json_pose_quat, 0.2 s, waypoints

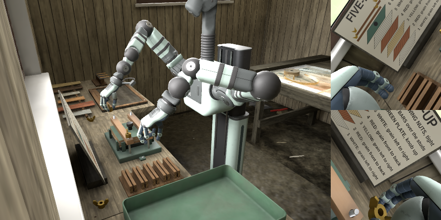R 514 -123 146, 0 -1 -100, 99 16 0, 16, tips 12 24 104, 20 52 105, 5 52 105, -9 36 47. L 477 291 178, -1 0 -100, -98 18 1, 32, tips 13 -17 104, 20 -62 105, 5 -62 105, -8 -34 55. Base. Camera 757 994 611, -40 -83 -40, -90 44 -3
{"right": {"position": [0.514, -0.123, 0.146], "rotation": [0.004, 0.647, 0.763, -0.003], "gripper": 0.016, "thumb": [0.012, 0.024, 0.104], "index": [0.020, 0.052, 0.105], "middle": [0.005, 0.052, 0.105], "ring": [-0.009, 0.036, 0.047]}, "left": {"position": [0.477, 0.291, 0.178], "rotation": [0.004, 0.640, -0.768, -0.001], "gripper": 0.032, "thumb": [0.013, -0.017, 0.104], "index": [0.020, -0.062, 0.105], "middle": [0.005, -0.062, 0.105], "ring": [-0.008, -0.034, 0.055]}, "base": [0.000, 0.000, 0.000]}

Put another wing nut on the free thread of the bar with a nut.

{"right": {"position": [0.507, -0.104, 0.149], "rotation": [0.003, 0.701, 0.713, 0.002], "gripper": 0.001, "thumb": [0.013, 0.034, 0.101], "index": [0.019, 0.045, 0.103], "middle": [0.005, 0.046, 0.103]}, "left": {"position": [0.477, 0.292, 0.178], "gripper": 0.031, "thumb": [0.013, -0.018, 0.104], "index": [0.019, -0.061, 0.105], "middle": [0.005, -0.061, 0.105]}}
